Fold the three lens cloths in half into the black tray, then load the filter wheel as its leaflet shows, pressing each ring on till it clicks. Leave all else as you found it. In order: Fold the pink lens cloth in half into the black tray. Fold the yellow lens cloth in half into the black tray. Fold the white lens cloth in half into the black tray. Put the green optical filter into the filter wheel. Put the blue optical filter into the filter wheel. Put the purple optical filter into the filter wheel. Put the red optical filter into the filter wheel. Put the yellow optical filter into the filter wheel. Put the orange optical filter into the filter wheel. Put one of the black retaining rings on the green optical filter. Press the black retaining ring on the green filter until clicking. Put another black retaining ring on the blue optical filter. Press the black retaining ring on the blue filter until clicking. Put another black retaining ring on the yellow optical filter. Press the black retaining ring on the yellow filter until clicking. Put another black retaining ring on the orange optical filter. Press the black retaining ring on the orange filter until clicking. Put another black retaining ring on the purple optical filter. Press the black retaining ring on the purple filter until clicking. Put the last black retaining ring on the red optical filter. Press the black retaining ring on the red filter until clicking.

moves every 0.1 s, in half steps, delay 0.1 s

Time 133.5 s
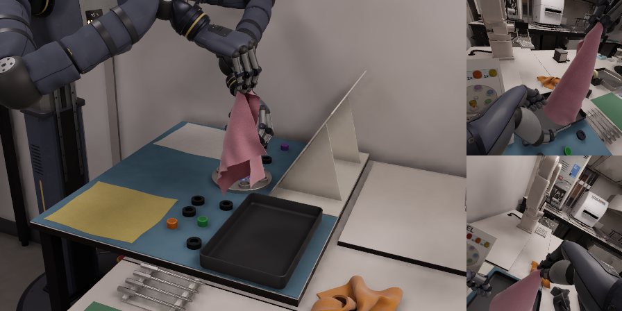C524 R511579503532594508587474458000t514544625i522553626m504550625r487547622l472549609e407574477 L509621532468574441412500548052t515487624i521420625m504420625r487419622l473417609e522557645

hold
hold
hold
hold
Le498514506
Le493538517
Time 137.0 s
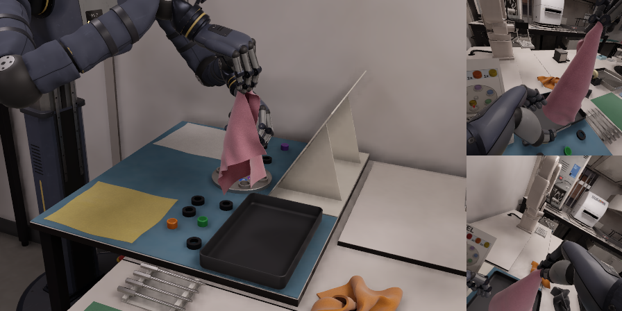C524 R510579503532594508587474459000t514544625i522553626m504550625r487547622l472549609e406573477 L509621532468574441412500548052t515487624i521420625m504420625r487419622l473417609e486614647

R491500498500492500500 L498502506497502503500
R491500498500492500500 L498502506497502503500
R491500498500492500500 L498500506496502502500
R491500498500492500500 L498500506496504502500
R489500498502490501500 L498502506
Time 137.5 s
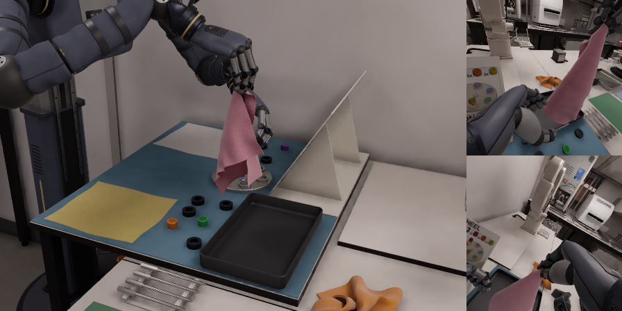C524 R508579502531594510590474465000t514544625i522553626m504551625r487547622l472549609e403573475 L509622534465571439413500550052t515487624i521420625m504420625r487419622l473417609e486613650

R487500497500490500500 L498502506497502503500
R487500497500488500500 L496502507496504502500
R487500497500486500500 L496502507496504502500
R487500497500486500500 L496504507496504505500
R484500497500486500500 L495504509496504505500
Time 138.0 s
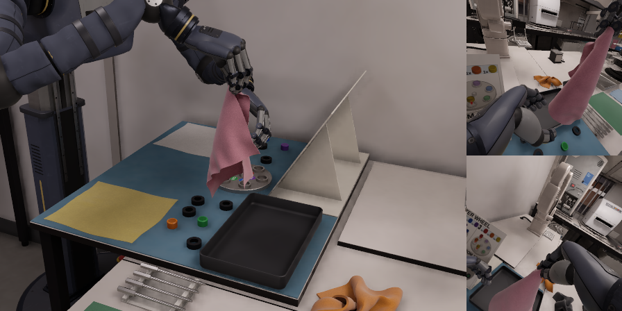C524 R505579502530594514594474476000t514544625i522553626m504551626r487547622l472549609e398572474 L508622535461569438415499553052t515487624i521420625m504420625r487419622l473417609e486613653

R483500498502484501500 L496504510495504503500
R481500497502482501500 L496502510493506505500
R481500497500480500500 L496504510493506505500
R480502498501480498500 L494506510493506505500
R479502500501478498500 L494506510493506505500
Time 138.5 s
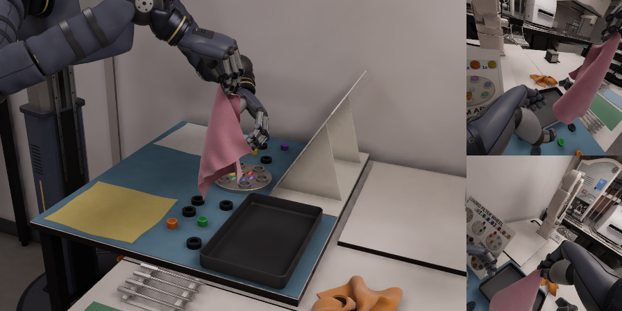C524 R500580501527594519596474492000t513544625i522553626m503551626r487547622l472549609e392572472 L506623538456563437418499557052t515487624i521420625m504420625r487419622l473417609e486612658

R476502500500478500500 L494506510493506505500
R477500501500476500500 L494504510492508506500
R477500501500474500500 L492506512492508506500
R478502504500474500500 L494506510492508506500
R478502507500474500500 L492508509492508506500
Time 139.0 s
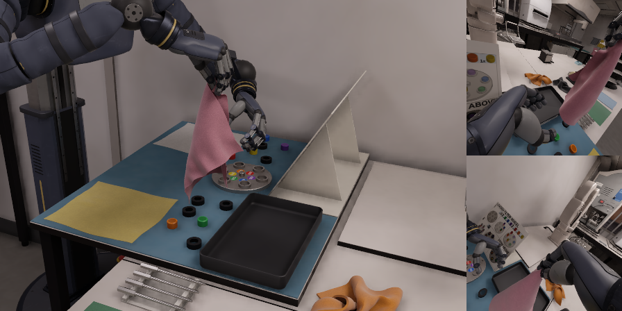C524 R493580502522594525595474516000t513544625i522552626m503551626r487547622l472549609e387571471 L504625541447556436422499563052t515487624i521420625m504420625r487419622l473417609e486610663

R476502509500472500500 L492508509492508506500
R477502511500472500500 L491508511491508508500
R478502513502470501500 L492508509491508508500
R478502516502468501500m501496498 L492508509492508509500
R478502516500466500500 L492508506492510509500
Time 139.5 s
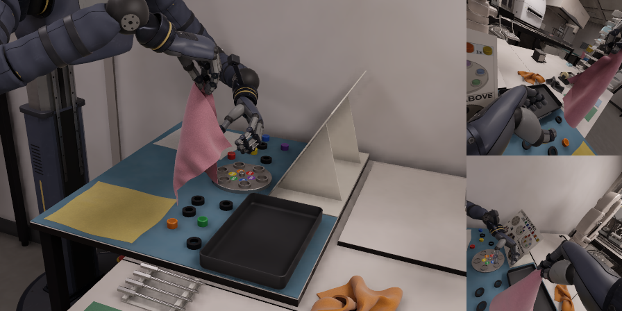C524 R486581506514594530587473541000t513544625i522552626m504551626r487547622l472549609e387572471 L501626543439547436427499569052t515487624i521420625m504420625r487419622l473417609e487609666

R478502516500464500500 L492510506491510511500
R478502516500464500500e514498502 L492510506491508511500
R479502518500466500500 L492510506492508509500
R479504518500466500500 L492508506492508509500
R479504518500466500500 L493508505494508510500
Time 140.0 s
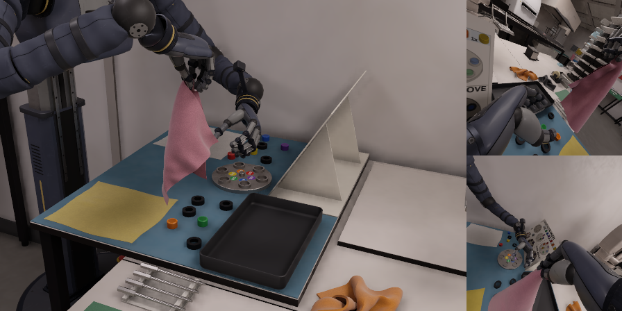C524 R480582510505594533569473567000t513544625i522552626m504552626r487547622l472549609e390573472 L499629545430536438433499574052t515487624i521420625m504420625r487419622l473417609e484610666

R481502518499468502500 L493510505494508510500
R483502520500470503500 L492508503492508509500
R481504518502470501500 L493508505492508509500
R480504520500472500500 L495508503493508508500
R483502520500474500500 L495508503493506508500
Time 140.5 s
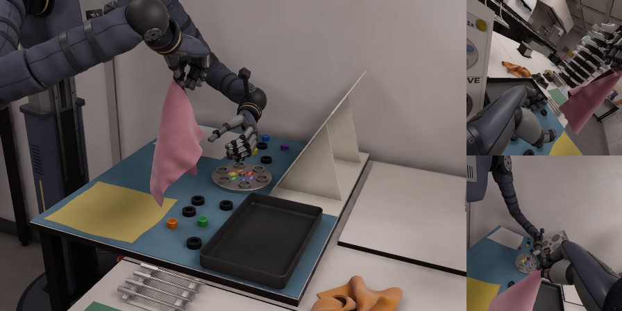C524 R475582515496594533551473582000t512545625i522552626m504552626r487547622l472549609e396574474 L497630546424527441438498579052t515487624i521420625m504420625r487419622l473417609e481614663

R484502521500474500500 L493508502493506508500
R486502519500476500500 L493508502493506508500
R487504518500478500500 L496506502495506506500
R487502518500478500500 L496506502495504506500
R487502515500480500500 L496506502495504506500
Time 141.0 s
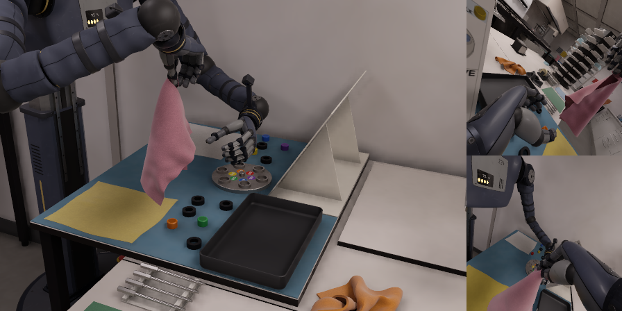C524 R471583520489594531532473591000t512545625i521551626m504552626r487547622l472549609e400575475 L496632546420518444442499582052t515487624i521420625m504420625r487419622l473417609e478616660

R490502515499482502500 L494506500496504505500
R491502516500484500500 L496506502496504505500
R492500515500486500500 L496506502498504506500
R492502512500486500500 L496506502499504504500
R492502512500488500500 L497504500497504503500
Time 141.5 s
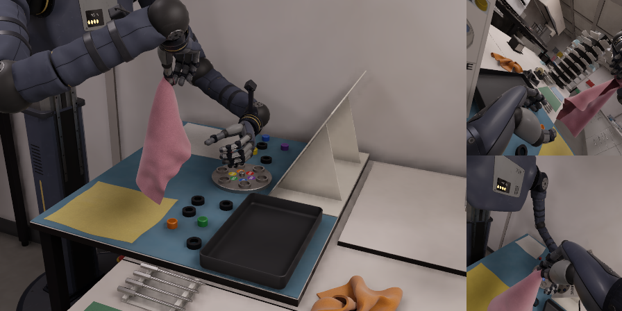C524 R469584523485594529518474595000t512545625i521551626m504552626r487547622l472549609e404575477 L494633547417513446446499584052t515487624i521420625m504420625r487419622l473417609e477617658

R492502512500488500500 L497504500497504503500
R494502510500488500500 L497502500497502503500
R495500509500490500500 L498502499497502503500
R494500510500492500500 L497504500
R495500509500492500500 L497502500499502502500
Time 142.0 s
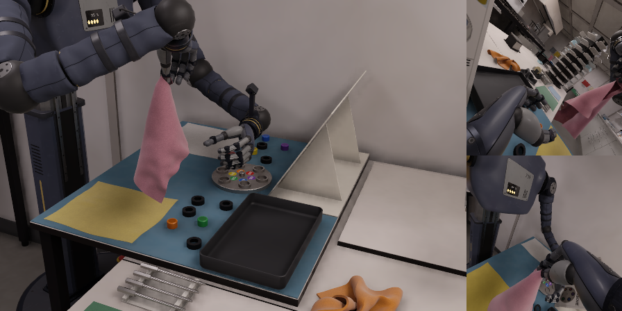C524 R467584526482594528509474596000t512545625i521551626m504552626r487547622l472549609e406576478 L494634547415510448448500585052t515487624i521420625m504420625r487419622l473417609e476618656

R498502506 L499502502499502502500
Le507498501
Re498494496
hold
L500498500
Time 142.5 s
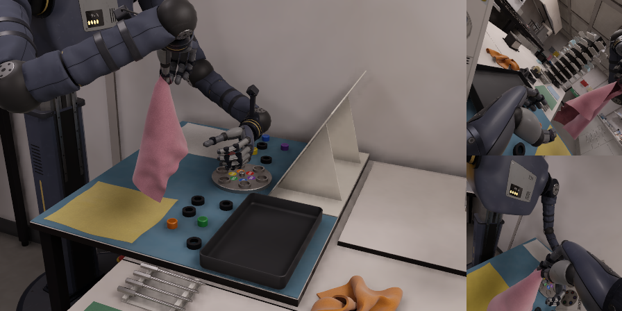C524 R467584527481594527507474596000t512545625i521551626m504552626r487547622l472549609e407575478 L493634547415509449448500586052t515487624i521420625m504420625r487419622l473417609e477618656

hold
hold
R498500499
R495500496
R494500495
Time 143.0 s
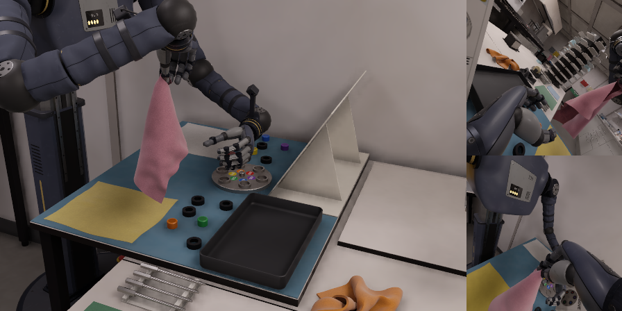C524 R466584526481594527507474596000t512545625i521551626m504552626r487547622l472549609e406575477 L494634547415509448448500586052t515487624i521420625m504420625r487419622l473417609e477618656

R494500495
hold
hold
hold
hold
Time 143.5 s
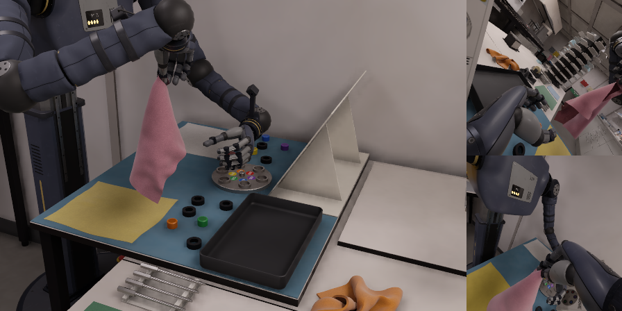C524 R466584526481594527507474596000t512545625i521551626m504552626r487547622l472549609e405575477 L494634547415509448448500586052t515487624i521420625m504420625r487419622l473417609e477618656

hold
hold
hold
hold
hold
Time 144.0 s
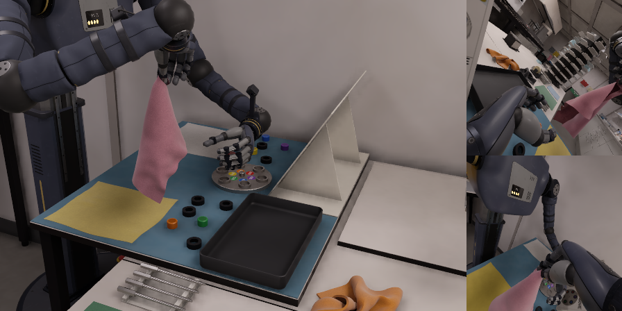C524 R466584526481594527507474596000t512545625i521551626m504552626r487547622l472549609e405575477 L493634547415509448448500586052t515487624i521420625m504420625r487419622l473417609e477618656

hold
hold
hold
hold
hold
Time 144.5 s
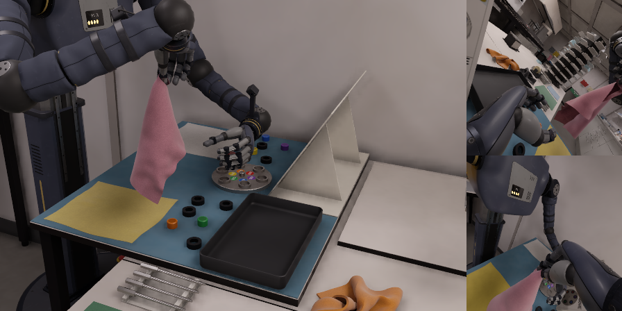C524 R466584526481594527507474596000t512545625i521551626m504552626r487547622l472549609e405575477 L493634547415509448448500586052t515487624i521420625m504420625r487419622l473417609e477618656

hold
hold
hold
hold
hold
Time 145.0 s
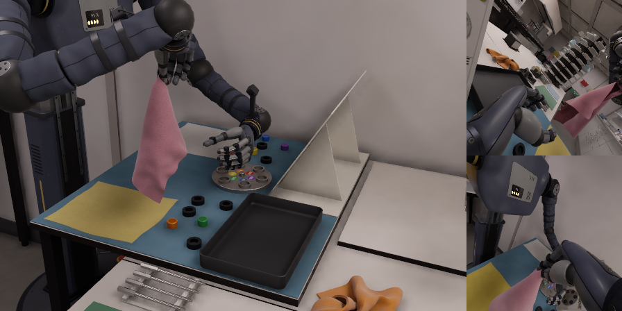C524 R466584526481594527507474596000t512545625i521551626m504552626r487547622l472549609e405575477 L493634547415509448448500586052t515487624i521420625m504420625r487419622l473417609e477618656

hold
hold
hold
hold
L494500495500502500500
L488502489500506500500
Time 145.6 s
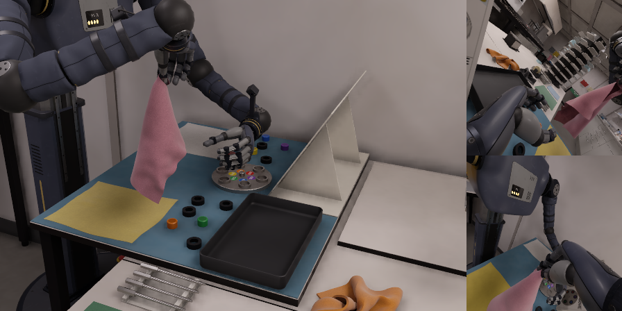C524 R466584526481594527507474596000t512545625i521551626m504552626r487547622l472549609e405575477 L493634547414509449449500586052t515487624i521420625m504420625r487419622l473417609e477618656

L479502484499510502500
L473504479499512502500
L463504473499516504500
L460502467499518504500
L455504466500520503500
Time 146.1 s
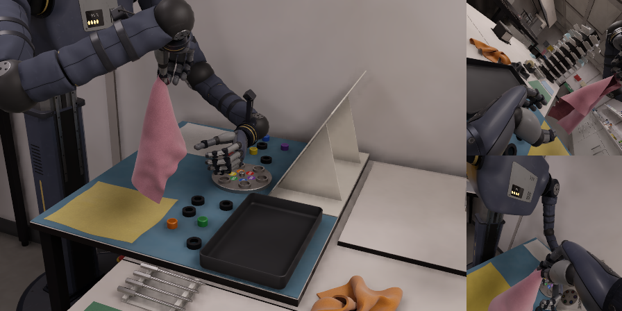C524 R466584526481594527507474596000t512545625i521551626m504552626r487547622l472549609e405575477 L485635541409506460460500592052t515487624i521420625m504420625r487419622l473417609e478618648

L457504467499520502500
L463504473499518502500
L470502476499514502500
L476504482499510502500
L485502487499508502500
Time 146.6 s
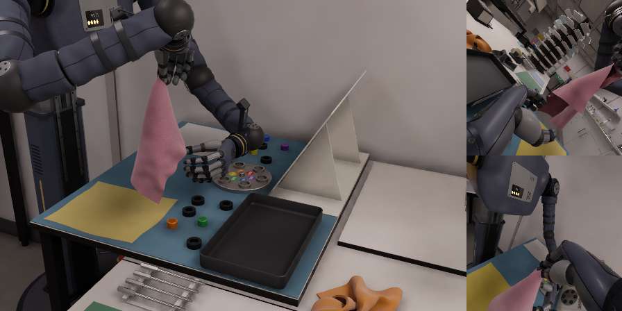C524 R466584526481594527507474596000t512545625i521551626m504552626r487547622l472549609e405575477 L476636534404504474474500597052t515487624i521420625m504420625r487419622l473417609e478618637

L492500493
hold
L499500502
hold
L497500500
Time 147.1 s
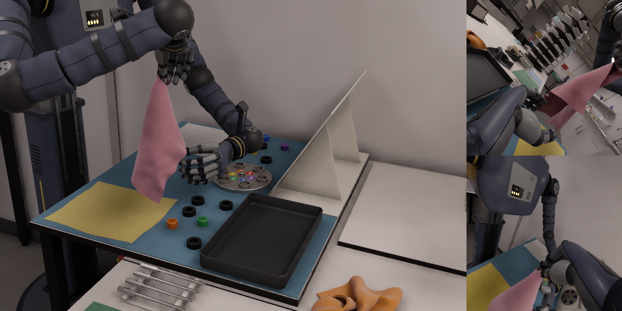C524 R466584526481594527507474596000t512545625i521551626m504552626r487547622l472549609e405575477 L474636534403503476476500597052t515487624i521420625m504420625r487419622l473417609e478618636

L490500496
L477500493
L461502490
R500498500 L451502489
L455500490
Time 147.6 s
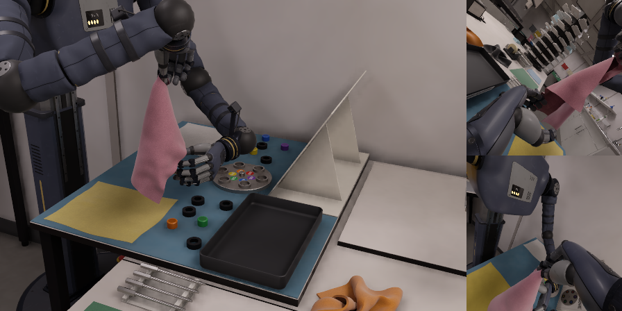C524 R466584526481594527507474596000t512545625i521551626m504552626r487547622l472549609e405575477 L467636532403503476476500597052t515487624i521420625m504420625r487419622l473417609e474620636

L468500494e493504505
L486500495
hold
L500500500
hold
Lt500495500i500504500m500504500r500504500l500503500
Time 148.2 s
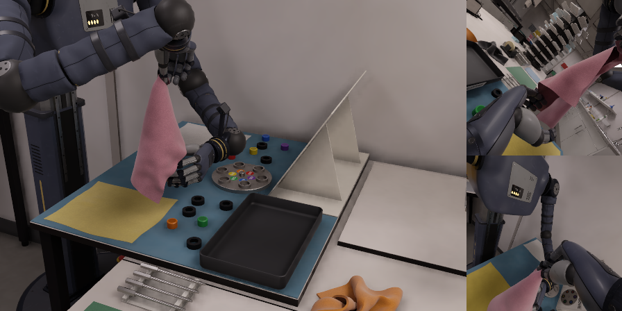C524 R466584526481594527507474596000t512545625i521551626m504552626r487547622l472549609e406575477 L463636530403503476476500597052t515486624i521420625m504420625r487419622l473417609e473621637

Lt500494500i500505500m500505500r500505500l500504500
Li500505500m500505500r500505500
Lt500496500i500505500m500505500r500505500l500504500
Lt500496500i500504500m500505500r500506500l500504500
Lt500496500i500504500m500505500r500506500l500504500
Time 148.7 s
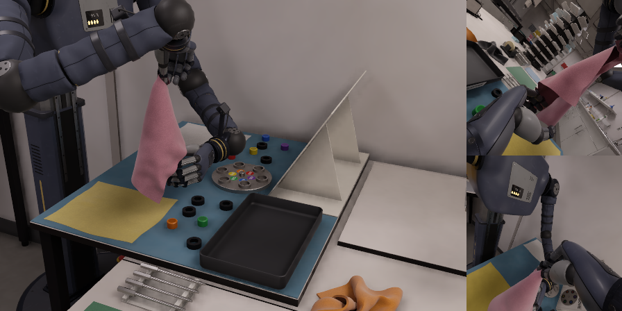C524 R466584526481594527507474596000t512545625i521551626m504552626r487547622l472549609e406575477 L463637531403503476476500597037t515480625i521427625m504428625r487427622l473423609e473621637

Lt500496500i500504500m500505500r500506500l500504500
Lt500496500i500504500m500505500r500506500l500504500
Lt500495500i500504500m500505500r500506500l500504500
Lt500495500i500504500m500505500r500506500l500504500
Lt500495500i500504500m500505500r500506500l500505500
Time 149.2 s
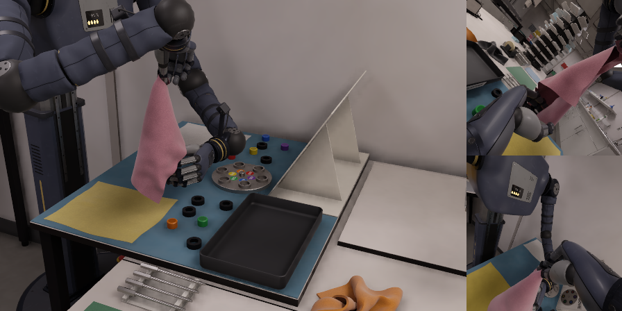C524 R466584526481594527507474596000t512545625i521551626m504552626r487547622l472549609e405575477 L463637531403503476476500597023t515473625i521434625m504436625r487436622l473429609e473621637

Lt500495500i500504500m500505500r500506500l500505500
Lt500495500i500504500m500505500r500506500l500505500
Lt500495500i500505500m500505500r500506500l500506500
Lt500495500i500505500m500505500r500506500l500506500
Lt499495500i500505500m500505500r500505499l500506500
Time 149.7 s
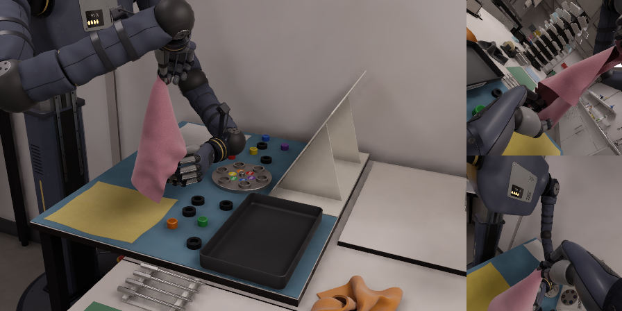C524 R466584526481594527507474596000t512545625i521551626m504552626r487547622l472549609e405575477 L463637531403503476476500597008t516465625i521441625m504444625r487446622l472438610e473621637

Lt499495500i500505500m500505500l500506500
Lt500495500i500505500m500505500l500506500
Lt500494500i500505500m500503500l500505500
Lt500494500i500505500m500505500r500504500l500506500
Lt500494499i500506499l501505500
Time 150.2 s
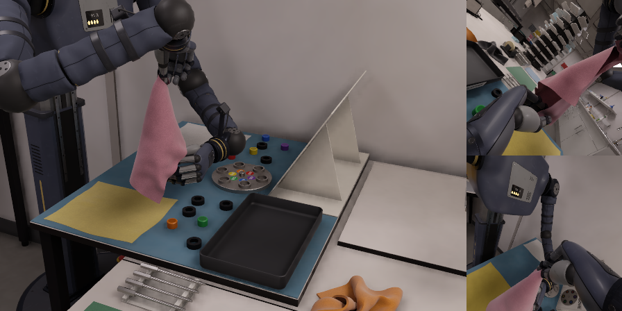C524 R466584526481594527507474596000t512545625i521551626m504552626r487547622l472549609e405575477 L463637531403503476476500597000t515460626i521447626m504449626r487450621l472447610e473621637

Lt500493499m500503499
Lt501491497m501504498
Lt501486495i499507497m501505497
Lt501484495i499510497m501507497
hold
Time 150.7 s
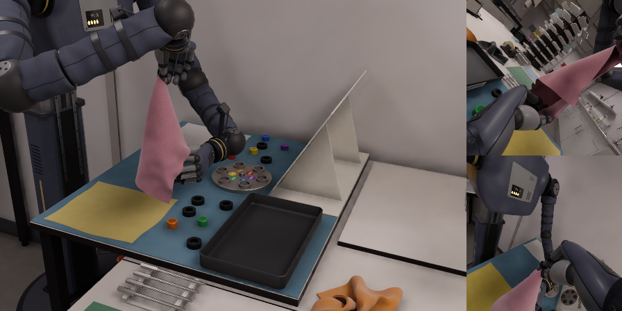C524 R466584526481594527507474596000t512545625i521551626m504552626r487547622l472549609e405575477 L463637531403503476476500597000t515459626i522448626m504450627r487453621l473451610e473621637

hold
Lt501484495
hold
hold
hold
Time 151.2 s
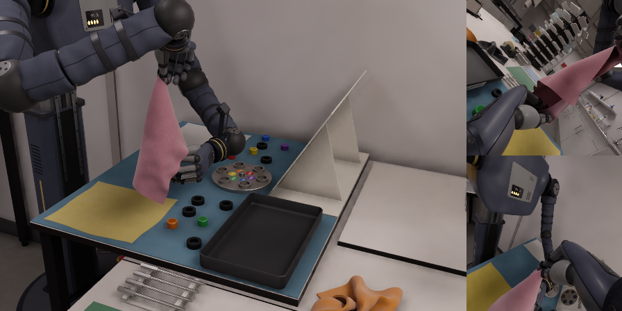C524 R466584526481594527507474596000t512545625i521551626m504552626r487547622l472549609e405575477 L463637531403503476476500597000t515459626i522448626m504450627r487453621l473451610e473621637

hold
hold
hold
hold
hold
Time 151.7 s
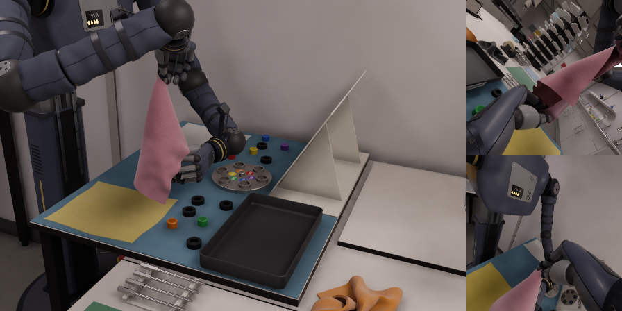C524 R466584526481594527507474596000t512545625i521551626m504552626r487547622l472549609e405575477 L463637531403503476476500597000t515459626i522448626m504450627r487453621l473451610e473621637

hold
hold
hold
hold
hold
hold
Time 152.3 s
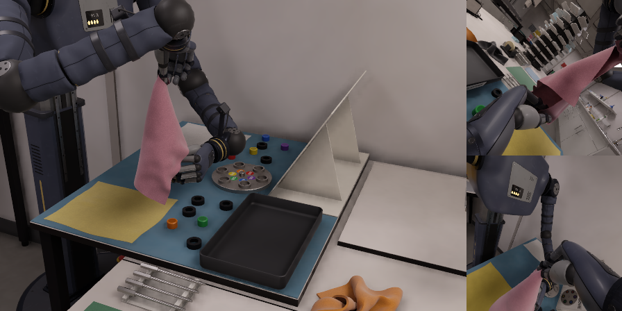C524 R466584526481594527507474596000t512545625i521551626m504552626r487547622l472549609e405575477 L463637531403503476476500597000t515459626i522448626m504450627r487453621l473451610e473621637

hold
hold
hold
hold
hold
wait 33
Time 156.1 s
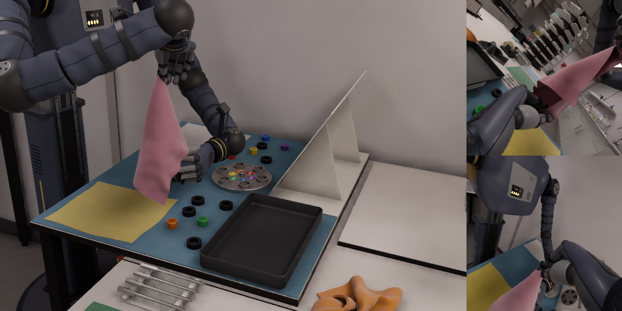C524 R466584526481594527507474596000t512545625i521551626m504552626r487547622l472549609e405575477 L463637531403503476476500597000t515458626i522448626m504450627r487453621l473451610e473621637

hold
hold
hold
hold
R500500497502502501500 L502498501501498498500
R501500496502506501500 L504498501503496497500
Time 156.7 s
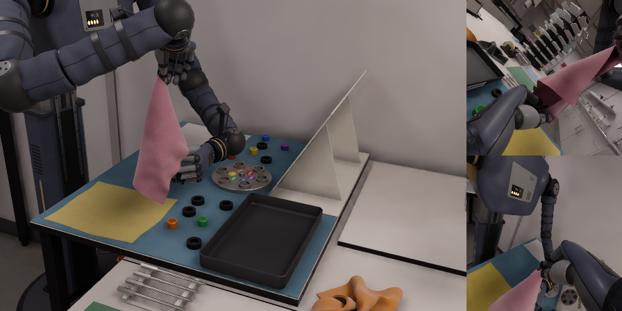C524 R466584526481594527507473596000t512545625i521551626m504552626r487547622l472549609e405575477 L463636531403503475475500597000t515458626i522448626m504450627r487453621l473451610e474621637

R500500494502508501500 L504498501503496497500
R500500494502510501500 L503496503501498496500
R500500494502510501500 L503496503501498496500
R501500493502510501500 L504496501501496496500
R501500493502510501500 L506498502504494495500
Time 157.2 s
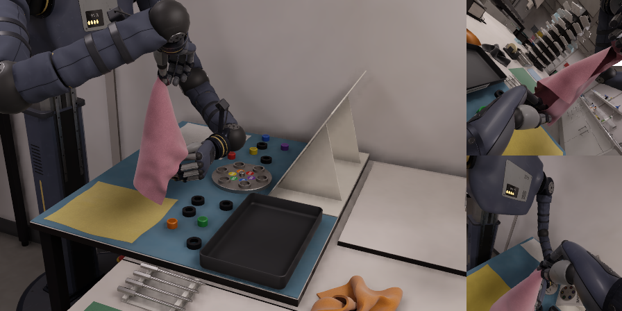C524 R466584524482594530515472595000t512545625i521551626m504552626r487547622l472549609e402576476 L464636531404507473473499596000t515458626i522448626m504450627r487453621l473451610e474620640

R501500493502512501500 L506496502504494495500
R501500493502514501500 L506496502502496494500
R501500490502514501500 L507494504502496494500
R501500490503516503500 L509494502502494494500
R501500490503518503500 L509494502502492494500
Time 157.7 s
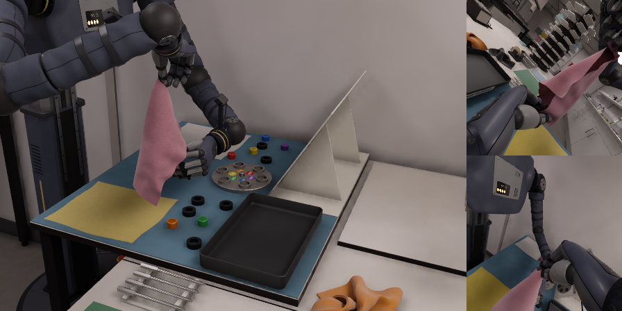C524 R466584522485593534527471592000t512545625i521551626m504552626r487547622l472549609e398576475 L466635531406513468468498595000t515458626i522448626m504450627r487453621l473451610e476620643

R502500489503518503500 L509492505504492493500
R502500489503518503500 L510492504505492491500
R502500489503520503500 L510490504505492491500
R502500486503522503500 L513490503504492490500
R503500484503524503500 L513490503504492490500
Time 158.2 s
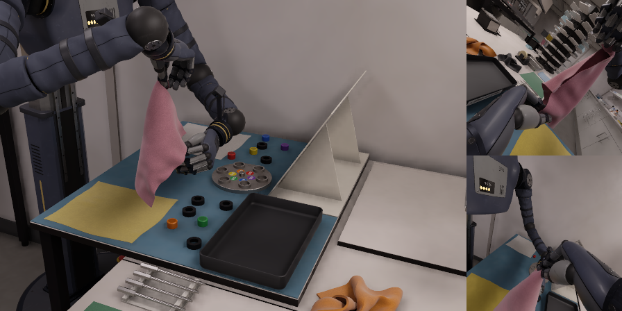C524 R467584519489592539543469585000t512544625i521551626m504552626r487547622l472549609e391577474 L469633532410521462461497592000t516458626i522448626m504450627r487453621l473451610e478618648

R503500484503526503500 L513490503505490491500
R503500484505528504500 L512488505506490490500
R503500484505528504500 L514486505505490488500
R505502483505528504500 L516484503506490487500
R503502481505530504500e460490494 L516484503506488487500
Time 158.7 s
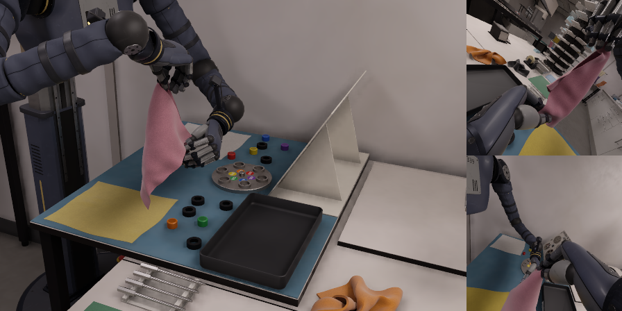C524 R468584515496590544564468570000t512544625i522552626m504552626r487547622l472549609e383577473 L473630533416532456452497588000t516459626i522448626m504450627r487453621l473451610e482615653

R503502481505532504500 L516482503505488488500
R503500481505532504500 L516482506506488487500
R505500483505532504500 L516482506506488487500
R506500481505534504500 L517484505506488487500
R509500481506532502500 L519482503509488487500
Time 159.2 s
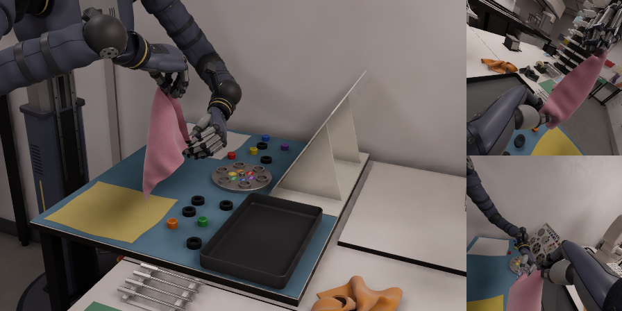C524 R470585510506588547582469547000t513544625i522552626m504552626r487547622l472549609e372574472 L478626534426544449443499582000t516459626i522448626m504451627r487453621l473451610e486612657

R507502480506528502500 L519480503512486484500
R506504481506526500500 L517480502516486482500
R506506481505522497500 L517478502520486483500
R507508483507520495500 L520476502522486484500
R509508481507520495500 L520478502522486484500
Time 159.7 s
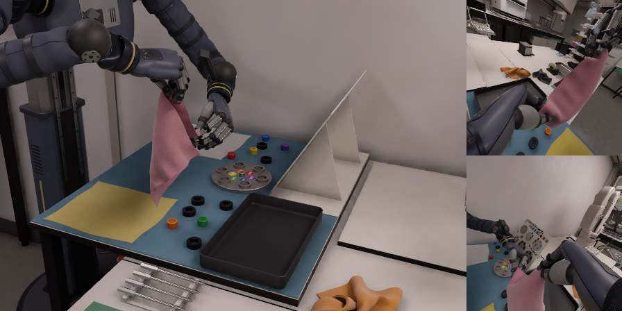C524 R472585505518585549591467525000t513544625i522552626m504552626r487547622l472549609e365573472 L483622534441561448433497574000t516459626i522448626m504451627r487453621l473451610e488611655

R509510481507520495500 L518478500520488483500
R507512483507520495500 L518476500519488485500
R507514483505518497500 L517476502519488485500
R507514483505518497500 L517476502520488486500
R508516485505518497500 L516476500520488486500
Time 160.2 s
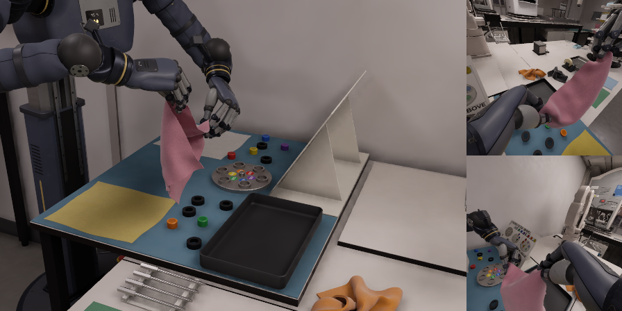C524 R475588500530581550592462506000t513544625i522552626m504552626r487547622l472549609e360574473 L489616535456578455424495564000t516458626i522448626m504451627r487453621l473451610e492609647

R508516485505518497500 L517478499519488485500
R508516485505516497500 L516478500518490486500
R508514485505514497500 L516478500516490488500e525476463
R508514488504514498500 L514478499516492488500
R508514488504514498500e493494499 L514480499515492489500
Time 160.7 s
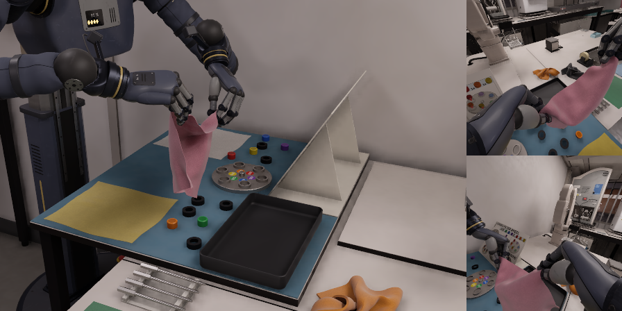C524 R477592496539578549591460490000t513544625i522552626m504552626r487547622l472549609e358574474 L494611535471589465417495555000t516458626i522448626m504451627r487453621l473451610e498604636

R506514490505514497500 L511482499514492491500
R505514488504514498500 L511482499512492489500
R505512491504512498500 L511484499512492489500
R505510491503510497500 L511486499512494492500
R507512492503510497500 L511486499511494494500
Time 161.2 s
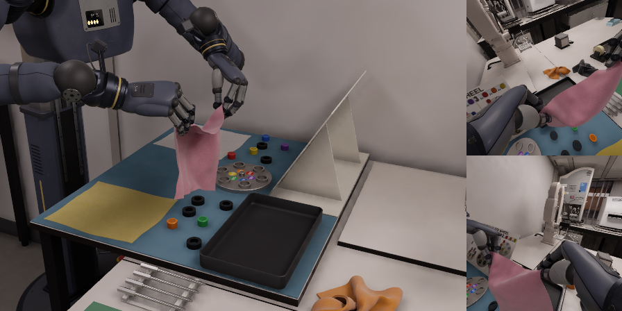C524 R479596493546575547589459478000t513544625i522552626m504551626r487547622l472549609e356574474 L497606535482595474413496548000t516458626i523448626m504451627r487453621l473451610e501599628

R507512492501508498500 L508486499509494492500
R505510494503508500500 L507488501509494492500
R504508493503508500500 L508488499508494494500
R502508494501508498500 L508490499507496495500
R504508495501506498500 L506490500507496495500
